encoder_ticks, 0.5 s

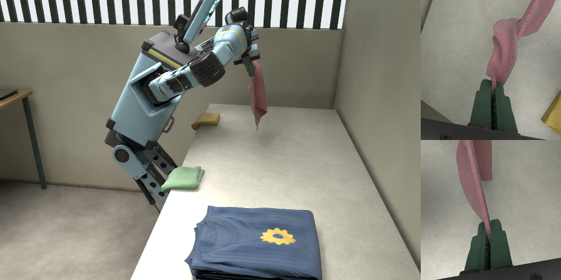R joints 149 42 -83 114 110 -80 -13, 446 -99 1157, 30 34 -89, 95 -4 30, 3. L joints 142 40 -69 114 102 -101 -3, 447 144 1177, 38 -15 -92, -92 -20 -35, 3. Torso joints 385. Base. Camera 454 -1663 1540, -11 90 -41, 99 12 0
3741,2526,1100,3349,3295,1136,1896,3,3662,2506,1258,3343,3206,900,2018,3,385,0,0,2048

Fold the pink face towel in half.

3781,2495,1094,3339,3288,1068,1894,0,3643,2518,1272,3353,3214,897,1912,0,385,0,0,2048
